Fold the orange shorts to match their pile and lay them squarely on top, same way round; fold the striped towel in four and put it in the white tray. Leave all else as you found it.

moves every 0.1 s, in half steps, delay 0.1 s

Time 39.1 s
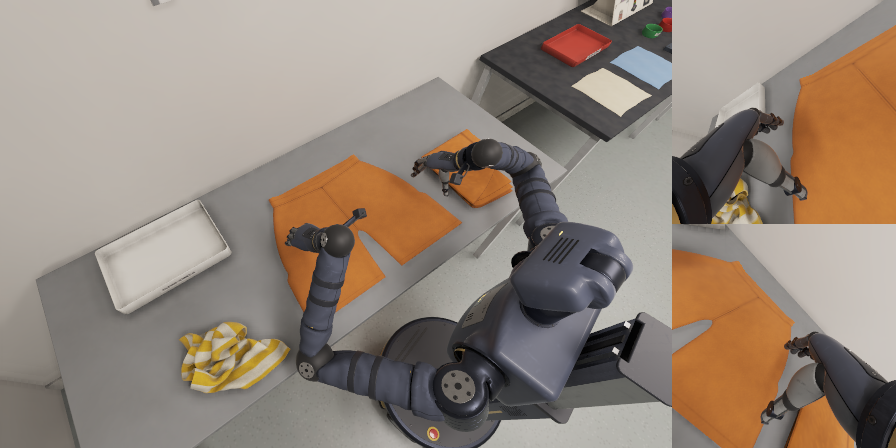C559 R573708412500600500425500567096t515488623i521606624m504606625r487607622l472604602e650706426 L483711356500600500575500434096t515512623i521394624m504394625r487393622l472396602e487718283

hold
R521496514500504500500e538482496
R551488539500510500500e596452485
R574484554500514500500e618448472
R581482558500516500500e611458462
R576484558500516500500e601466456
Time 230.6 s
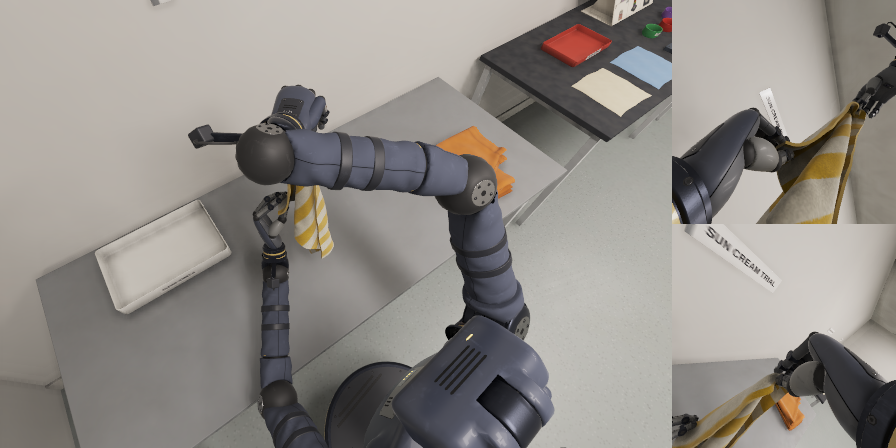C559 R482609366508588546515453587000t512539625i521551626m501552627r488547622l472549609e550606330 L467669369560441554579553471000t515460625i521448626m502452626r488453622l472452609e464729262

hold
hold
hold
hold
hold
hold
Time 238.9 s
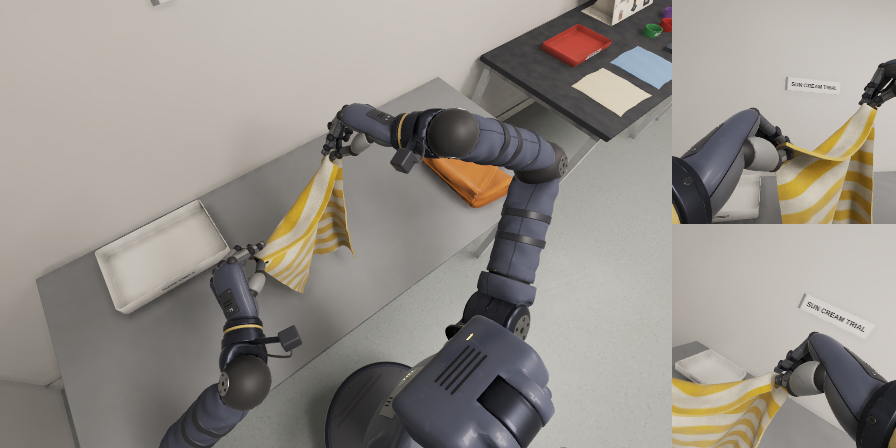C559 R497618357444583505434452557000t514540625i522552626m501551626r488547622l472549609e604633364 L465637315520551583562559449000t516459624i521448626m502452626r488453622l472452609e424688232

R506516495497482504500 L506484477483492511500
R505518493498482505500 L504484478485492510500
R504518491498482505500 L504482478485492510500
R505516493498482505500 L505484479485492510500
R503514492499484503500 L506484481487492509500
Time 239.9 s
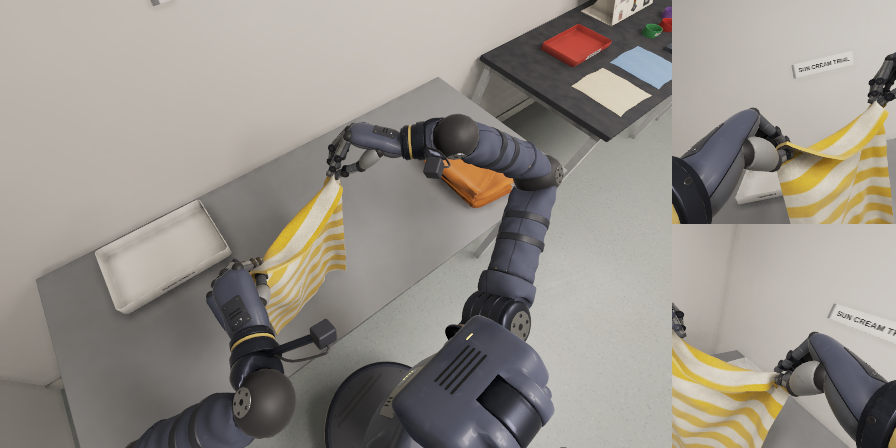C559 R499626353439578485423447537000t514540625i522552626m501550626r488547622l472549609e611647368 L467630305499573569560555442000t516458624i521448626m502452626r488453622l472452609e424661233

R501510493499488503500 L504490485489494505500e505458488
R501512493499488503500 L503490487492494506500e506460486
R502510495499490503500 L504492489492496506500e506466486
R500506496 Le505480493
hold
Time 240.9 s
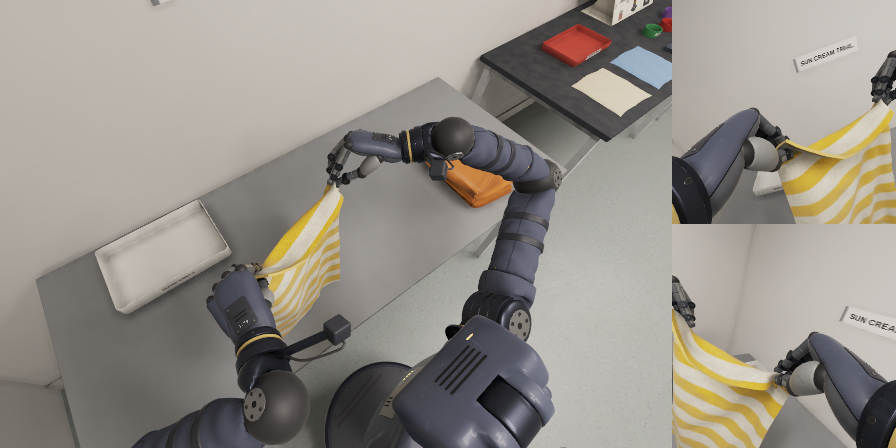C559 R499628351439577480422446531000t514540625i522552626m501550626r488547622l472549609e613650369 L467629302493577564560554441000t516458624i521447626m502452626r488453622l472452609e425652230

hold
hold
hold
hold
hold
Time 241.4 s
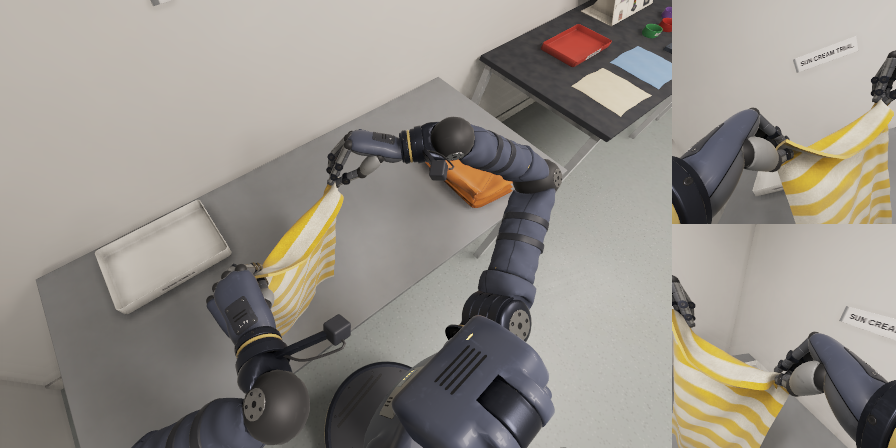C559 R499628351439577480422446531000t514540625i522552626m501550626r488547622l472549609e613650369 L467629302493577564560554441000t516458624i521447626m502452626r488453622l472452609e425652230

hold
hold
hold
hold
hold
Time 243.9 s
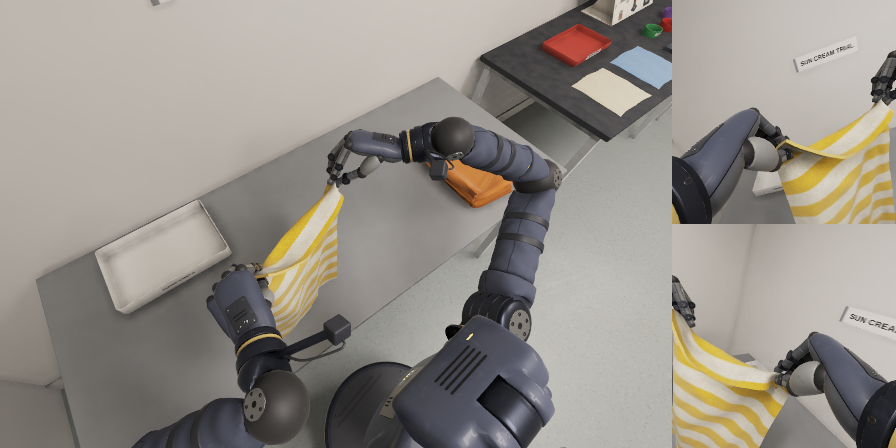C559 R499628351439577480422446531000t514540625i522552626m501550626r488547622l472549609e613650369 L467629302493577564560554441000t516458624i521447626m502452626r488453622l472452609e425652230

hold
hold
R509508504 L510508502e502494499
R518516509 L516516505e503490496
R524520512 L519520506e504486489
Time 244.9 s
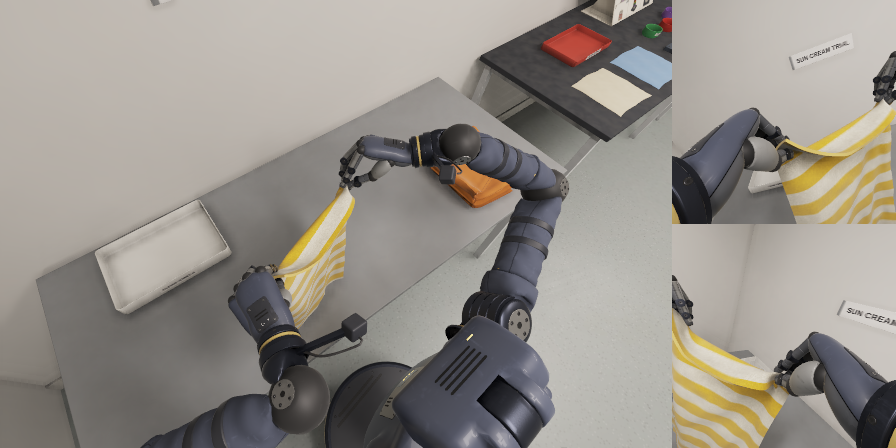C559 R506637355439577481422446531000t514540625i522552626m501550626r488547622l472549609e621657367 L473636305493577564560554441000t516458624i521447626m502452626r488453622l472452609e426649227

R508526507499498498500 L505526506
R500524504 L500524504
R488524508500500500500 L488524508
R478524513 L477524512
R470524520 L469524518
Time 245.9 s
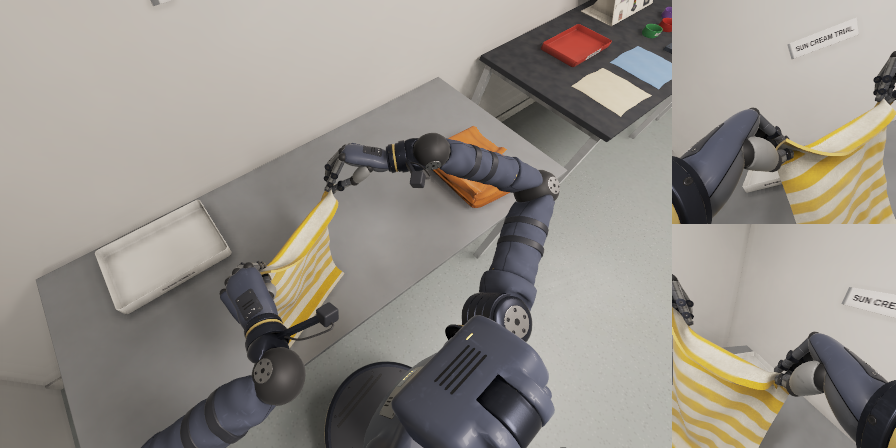C559 R495651364440577479421447531000t514540625i522552626m501550626r488547622l472549609e616660370 L462651313494578563560553440000t516458624i521447626m502452626r488453622l472452609e422663223

R468528521501500497500e481492507 L468528521e496536496
R468528521 L468528521499500498500
R468528521 L467528519
R468528521499498498500 L467528519497502499500
R468528521 L468530521
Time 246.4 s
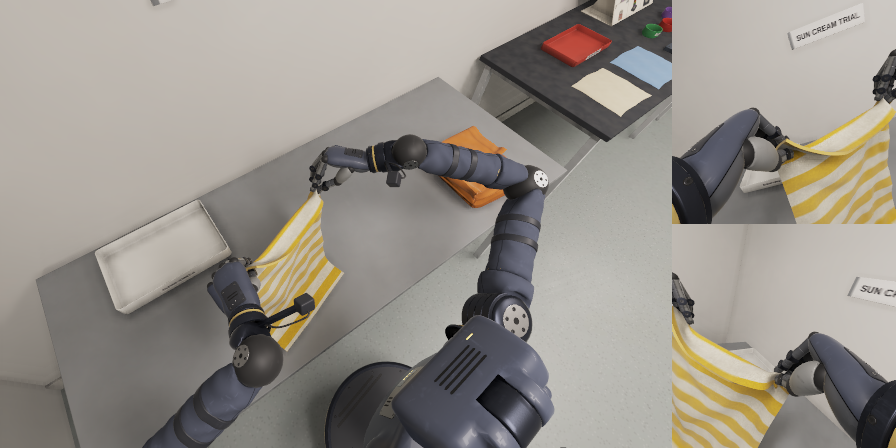C559 R487659370442579479420449530000t514540625i522552626m501550626r488547622l472549609e610659372 L453658319495579561560551439000t516458624i521447626m502452626r488453622l472452609e421671221

R468530521501500497500 L468530521
R468532521501500497500 L466530522499500498500
R466530522 L466530522
R466530522499500498500 L468530521
R468530521 L468532521497502499500
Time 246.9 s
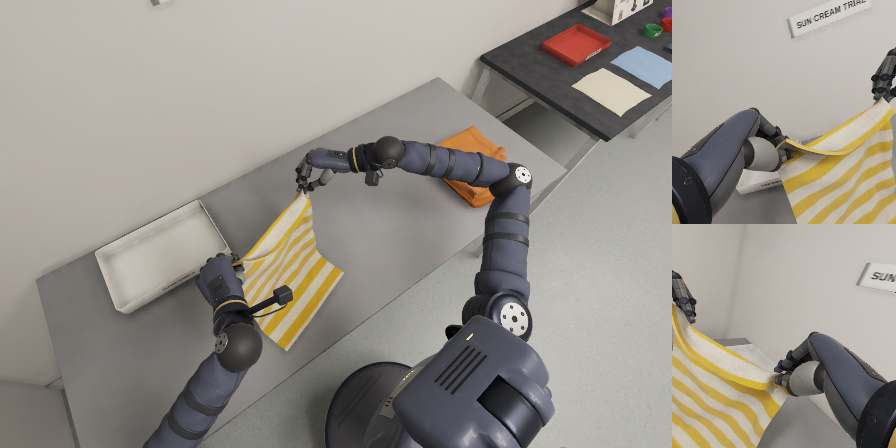C559 R476668376444580478418451530000t514540625i522552626m501550626r488547622l472549609e602660375 L444668325497580560560550438000t516458624i521447626m502452626r488453622l472452609e421678219

R468530521 L468530521
R468530521501498497500e470502506 L467530519
R468530521 L467530519499500498500
R468528521 L468532521e501510497
R470530520499500498500 L470530520497500499500
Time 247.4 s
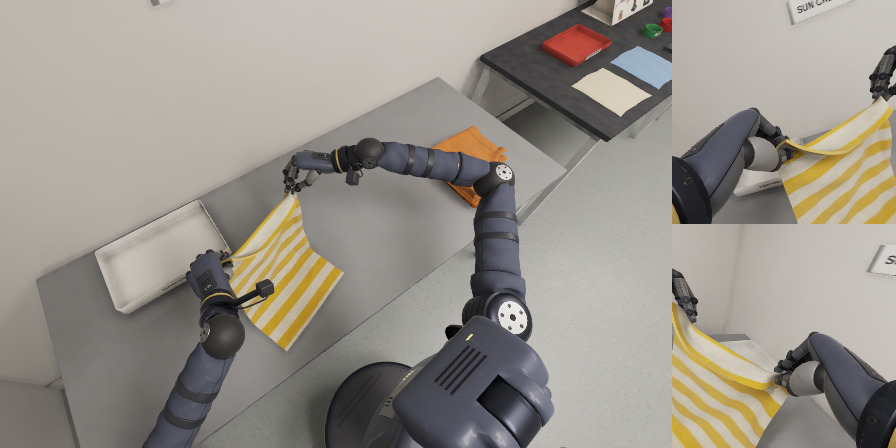C559 R468676381445581478417452529000t514540625i522552626m501550626r488547622l472549609e593662377 L435676330498581559560548436000t516458624i521447626m502452626r488453622l472452609e422683218

R470530520 L470528520
R470530520501500497500 L470530520
R470530520 L470528520498502501500
R471528519501498497500 L471528517497502499500
R471526519503496496500 L471528519496502500500
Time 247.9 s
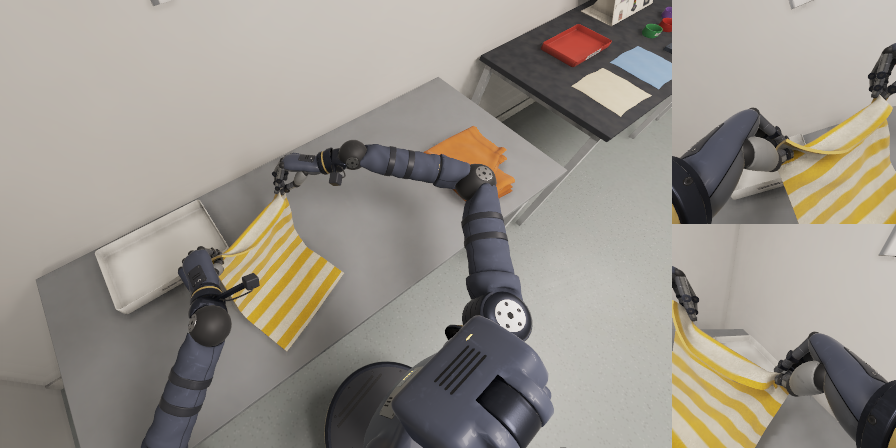C559 R460684387448582477416454528000t514540625i522552626m501550626r488547622l472549609e584666378 L427684336499582557560546435000t516458624i521447626m502452626r488453622l472452609e422686219

R471526519 L471526519495504503500
R471526517504498498500 L473526518496504502500
R472526516504498496500e468508498 L472526516496502502500
R474524515503498496500e463504498 L474524515496502502500
R477524516503498496500 L477522516496502502500
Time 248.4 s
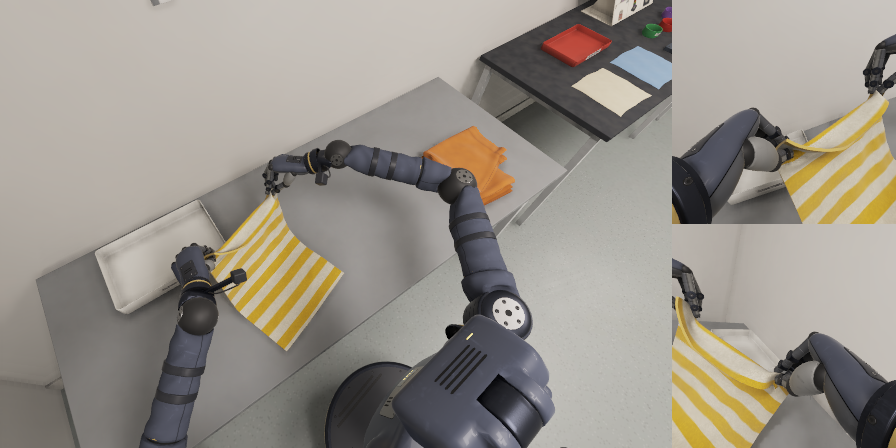C559 R452691392451584478414456525000t514540625i522552626m501550626r488547622l472549609e574669378 L419691341499584554557544431000t516458624i521447626m502452626r488453622l472452609e422687222

R477524516504498498500 L477524516496502500500
R476520514504498498500 L477520516496502500500
R478520513503498496500 L478520513496502502500
R479520513503498496500 L479518513496502502500
R479518513504498498500 L479518513496502502500
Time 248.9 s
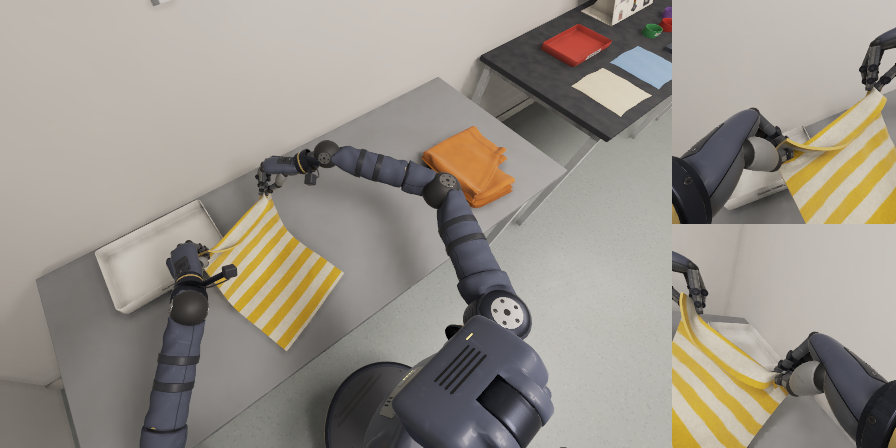C559 R446698396454586479412458522000t514540625i522552626m501550626r488547622l472549609e565673377 L413697345500586550556542428000t516458624i521447626m502452626r488453622l472452609e423689225

R482518513504498498500 L481518512498502501500
R484516513 L483518511498502501500
R483512511502498499500 L485514510498502501500
R487512509501498497500 L487512509498502501500
R491508505 L491506505
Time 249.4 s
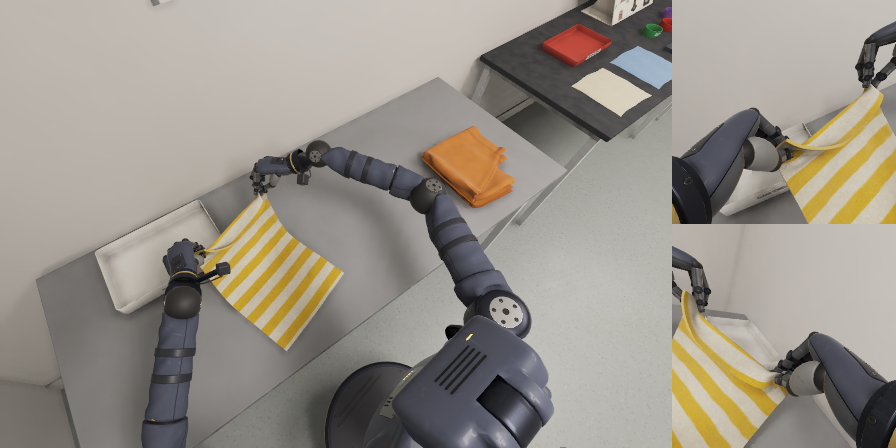C559 R442702399456587480411459519000t514540625i522552626m501550626r488547622l472549609e557676375 L409702348500587549554541426000t516458624i521447626m502452626r488453622l472452609e424689228

hold
hold
hold
hold
hold
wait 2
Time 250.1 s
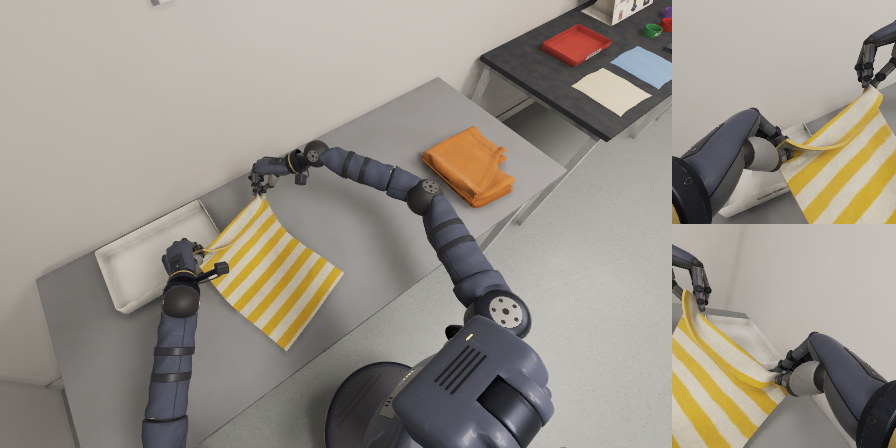C559 R441702399456588480411459519000t514540625i522552626m501550626r488547622l472549609e556676375 L408702348500587549554541426000t516458624i521447626m502452626r488453622l472452609e424689228

hold
L500500500
R502500499
R505500493 L505500493498500501500e497492490
R512500483502500499500 L512500483
R516498474503500501500 L514498475499502503500
R517500471 L516500474
R519502470e531486509 L516500474
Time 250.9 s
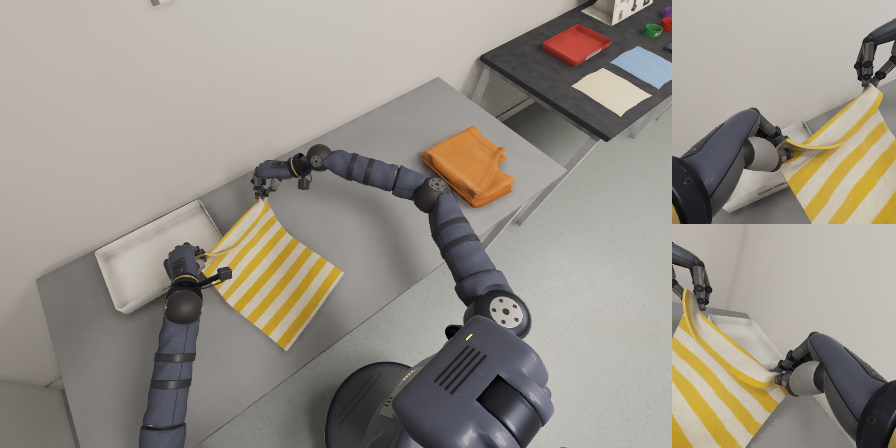C559 R444702394456588481411459519000t514540625i522552626m501550626r488547622l472549609e562675376 L411702344499588548553541426000t516458624i521447626m502452626r488453622l472452609e423689224

R520502470502500499500 L520502472498504501500
R522502469503500501500 L520504470499504503500
R523504466 L522504469
R523504466 L524504468500502500500
R523502466502500499500 L524504468499504503500
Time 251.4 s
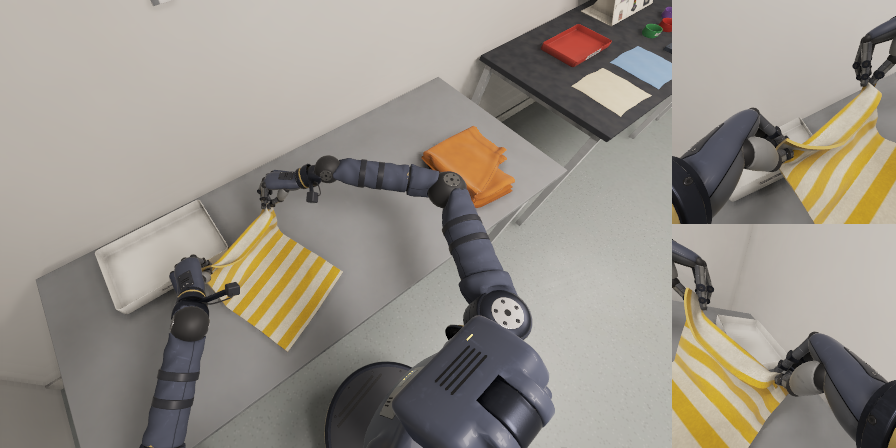C559 R450703386455588482411458519000t514540625i522552626m501550626r488547622l472549609e572672378 L417703335499588548551542424000t516458624i521447626m502452626r488453622l472452609e423690215

R526504467504500500500 L524506468499504503500
R528506466 L524506468499504503500
R528508466e530484501 L527506469
R529506468503500501500e527480500 L528508470498504501500
R529508469e529482499 L529510472499504503500
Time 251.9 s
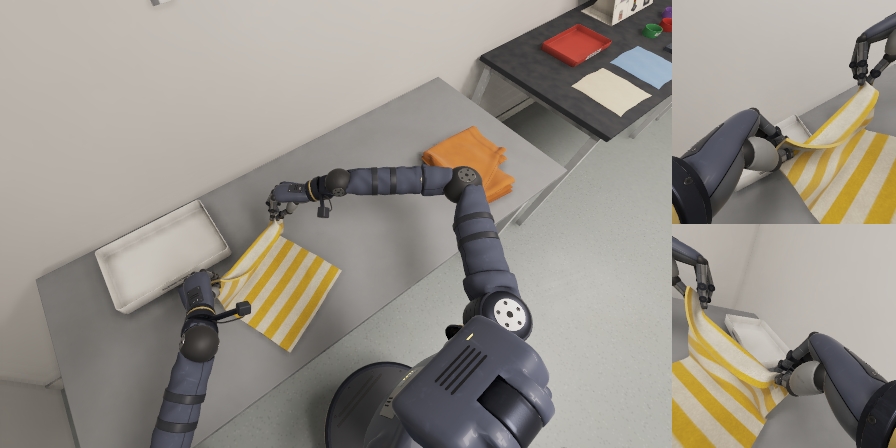C559 R457705377455588485411457518000t514540625i522552626m501550626r488547622l472549609e580667378 L424705327499588548547542423000t516458624i521447626m502452626r488453622l472452609e423691207

R530510471503498501500e529490499 L531512473499504503500
R529516474504496500500e529496499 L529516474498504505500
R530522476505494502500 L530522476498506505500
R529528477505494502500 L531528478498506505500
R529534478505494502500 L530532480498506505500
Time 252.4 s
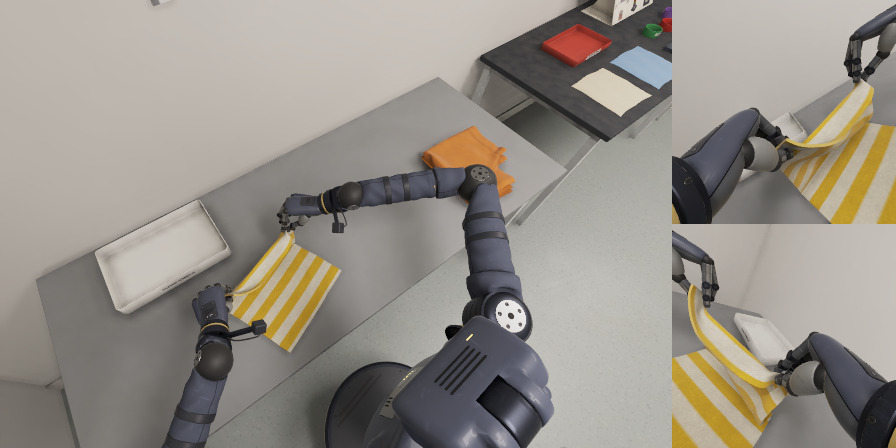C559 R465710370454588487412455513000t514540625i522552626m501550626r488547622l472549609e588667378 L432710320497588547542544420000t516458624i521447626m502452626r488453622l472452609e425693200

R529538478507494501500 L530536480500506504500
R529540478506494499500 L530540480501506506500e508508480
R529538481504494500500 L529540481499506507500e508512480
R529538481505494502500 L527538482498506505500e510518484
R527536482505494502500 L527536482498506505500e508514485
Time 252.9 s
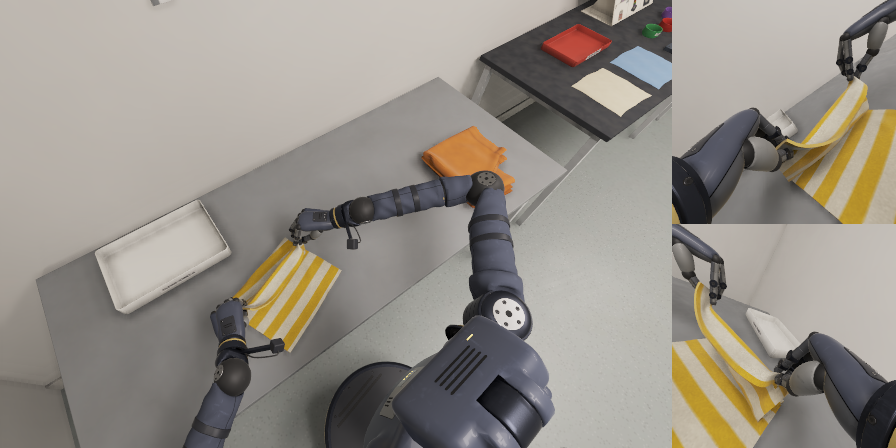C559 R474722364453588490412454505000t514540625i522552626m501550626r488547622l472549609e594673378 L440722314494588547534546418000t516458624i521447626m502452626r488453622l472452609e427697195

R527534482505494502500 L527534482499506507500
R525532483507494501500 L525532483498506505500
R524530481506494499500 L523532484498506505500
R522530482504494500500 L523530484498506505500
R521530485504494500500 L521528485498506505500
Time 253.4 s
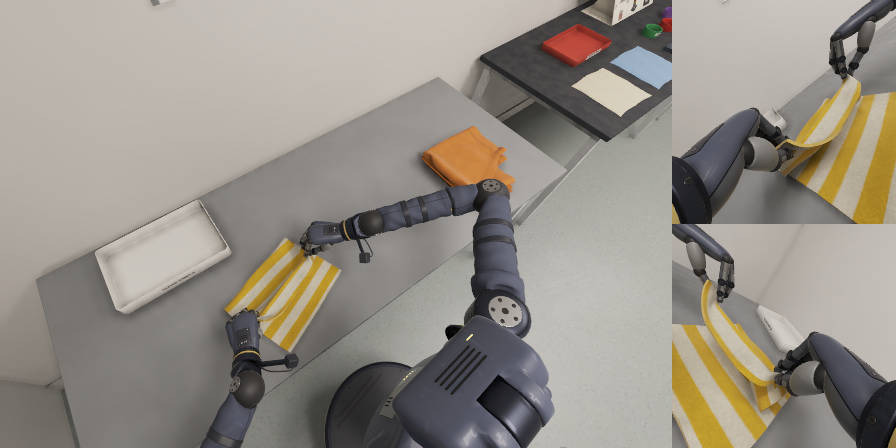C559 R480729360453588492412453498000t514540625i522552626m501550626r488547622l472549609e600679376 L446730310492588546528546416000t516458624i521447626m502452626r488453622l472452609e429700191

R521528487504494500500 L520526486498506505500
R518526487504494500500 L518526487498504505500
R516524487504496500500 L516526487498504505500
R516524487504496500500 L517524489499504503500
R515522490504496500500 L515520490499504503500
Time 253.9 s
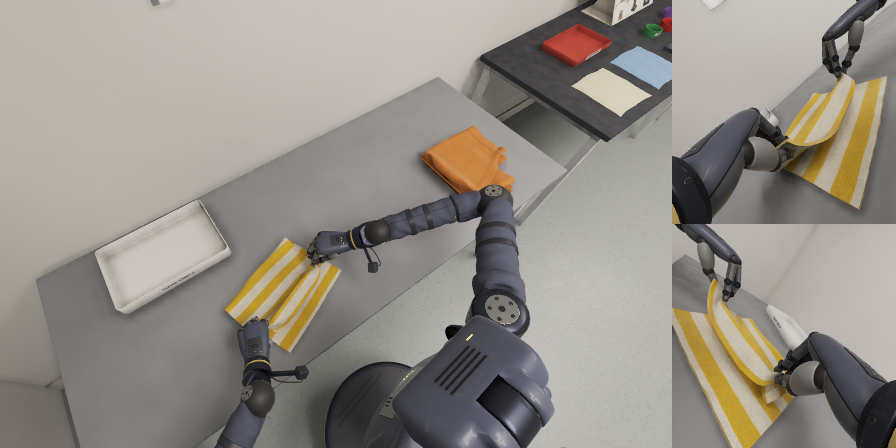C559 R485737356453588494412453492000t514540625i522553626m501550626r488547622l472549609e604683375 L451737307490588546522547414000t516458624i521447626m502452626r488453622l472452609e431704188

R513518491504496500500 L513518491499504503500
R508512494 L508512494499502503500
hold
hold
hold
hold
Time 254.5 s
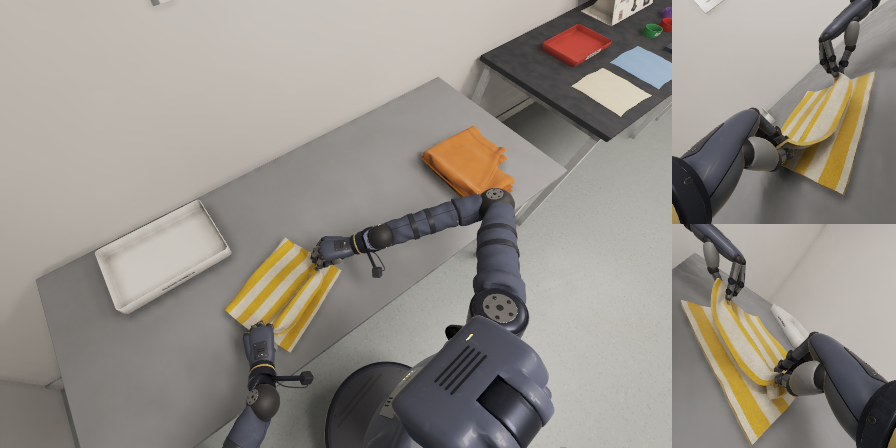C559 R487739355454588495412453490000t514540625i522553626m501550626r488547622l472549609e605685374 L453739305490589545520547414000t516458624i521447626m502452626r488453622l472452609e432705188

hold
R500502500502498499500 L506502499503500501500
R501506502501496497500 L511506499504498503500
R503510501499496494500 L514510497505496502500
R502512499501494493500 L516512496507494501500
R504514498503494492500 L518516495508494503500
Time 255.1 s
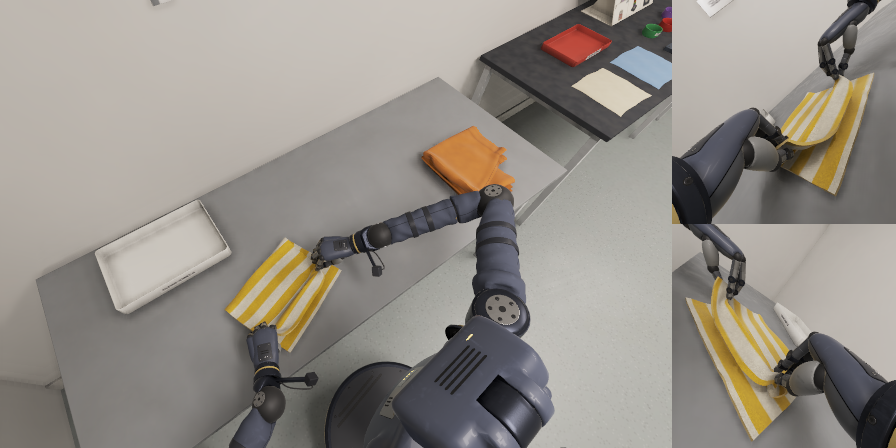C559 R487741355457590494411457486000t514540625i522553626m501550626r488547622l472549609e602681376 L456741305487586549522550416000t516458624i521447626m502452626r488453622l472452609e434709187

R504514500503494492500 L518518495508494503500
R506516499501494493500 L517518494508494503500
R506516499501494493500 L517516494507494501500e515520495
R507516496 L514516493
R507516496 L511518495501500502500
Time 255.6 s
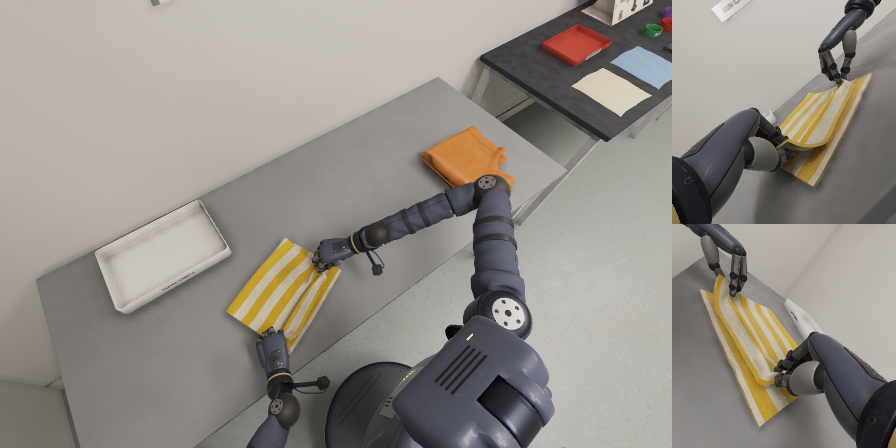C559 R489746355463593493409462481000t515540625i522553626m501550626r488547622l472549609e598674377 L460746304483583553525556421000t516458624i521448626m502452626r488453622l472452609e439715186

R509518495499500498500 L507518496
R507514496 L505512497500500500500
R504508498 L504508498
hold
hold
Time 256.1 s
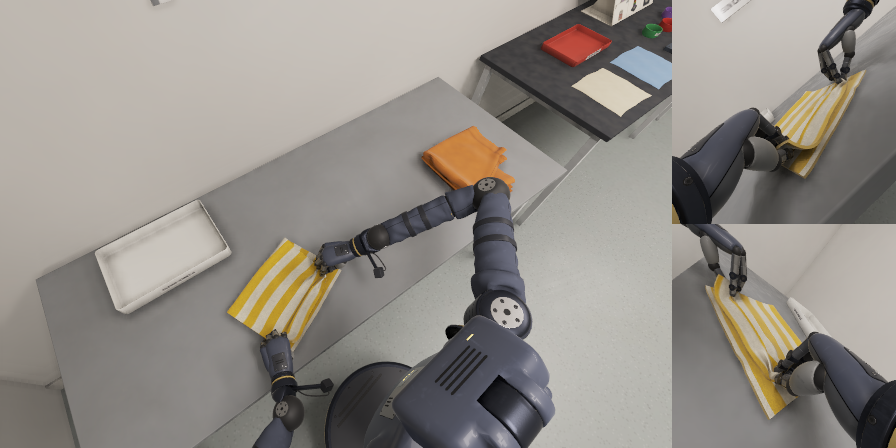C559 R490748354463593493409462482000t515540625i522553626m501550626r488547622l472549609e599677377 L461749303483583553525556421000t516458624i521448626m502452626r488453622l472452609e440717185

hold
Rt505536481i497477489m503490494r500502500l500502500 Lt504467482i498522490m503510494r500498500l500498500
Rt503516492i499492496m502500497r499511501l498509501 L499498498t501485492i499505497m502500497r499494501l499491501
R500500500t501492499i499510499m501514500r499518501l499520501 Lt500507499i500491499m502484501r499484500l499485501
Rt500483500i499516499m502517500r500520500l500520500 Lt499516500i500486499m501484499r500485500l500484500
Rt500481501i499517499m502515500r501512499l502513499 Lt499519502i500486499m502485499
Rt500488501m502510500r501507499l502506499 Lt500512501i500491500m501493499r501492500l501494499
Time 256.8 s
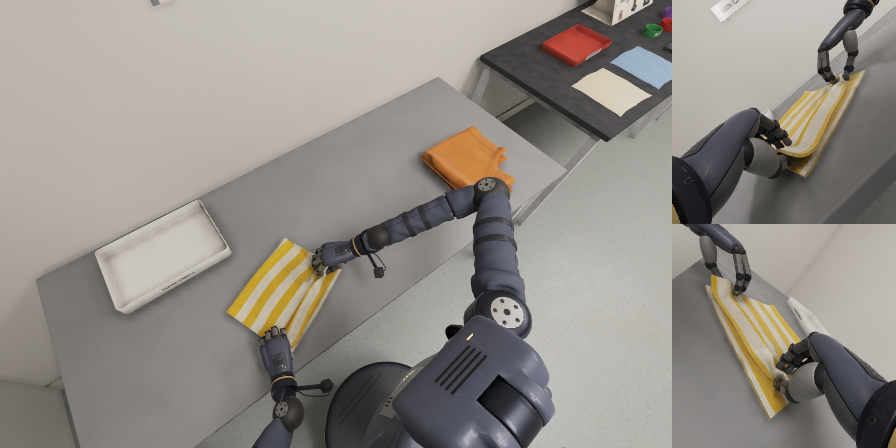C559 R490749354463593493409463482025t515527624i521568625m503567625r487568622l472570610e599676377 L461749303483583553525556421021t515471624i521434625m503435625r487437622l472434610e440717185

Rt500497500i500503500m501504500 Lt500504500i500498500r500495500l501496499
Ri500499500m500501500l500501500
Rm500499500
R500498500 L502500499t500502501i500501500
hold
R502496499 L502498499
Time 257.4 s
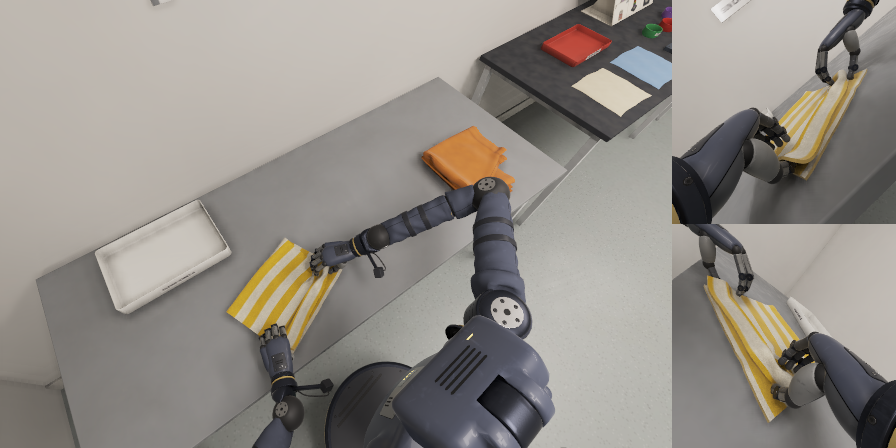C559 R490748354463593493409463482031t515524624i521570625m504570625r488570621l472572609e599676377 L461748303483583553525556421026t515473624i521433625m504432625r487432622l473430609e440717185

hold
R502496499 L501498497
hold
R500498500 L499498498
R501498502 L500498500
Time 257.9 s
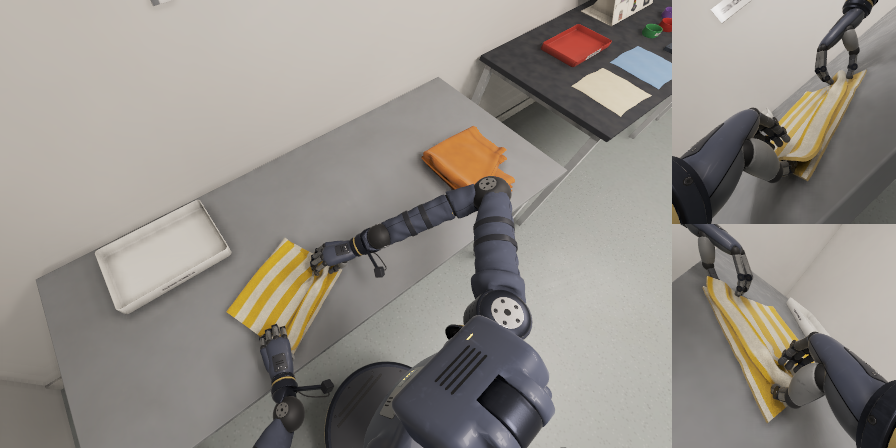C559 R490747354463593493409463482031t515524624i521570625m504570625r488570621l472572609e599675377 L462748302483583553525556421027t515474625i521433625m504432625r487432622l473430609e440717184

R501496502
L502498499
Lt500499500
hold
hold
